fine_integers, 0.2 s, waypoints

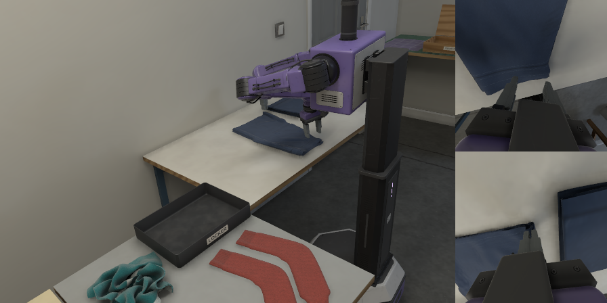R 638 -260 58, -1 -9 -100, -13 -99 9, 4. L 229 -56 72, -2 -12 -99, -49 -86 12, 54. Base. Camera -568 1488 900, 58 -67 -46, -78 -61 -10
63793,-26021,5807,30403,-2003,-82,394,22863,-5562,7193,29171,-7643,182,5383,0,0,0

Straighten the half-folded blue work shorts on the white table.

63784,-25911,5790,30597,-2017,-47,697,23169,-4054,7685,28793,-9615,331,5383,-1,0,-1
